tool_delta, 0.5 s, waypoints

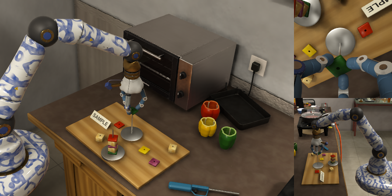R -18 904 1228, 1 100 0, 27 0 96, 28, tips 0 -26 147, 13 8 143, -21 13 146. Camera 1058, 3 57 82, 100 -5 0

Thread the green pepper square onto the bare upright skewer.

R500500508500500500484t500513495i494497497m515485491
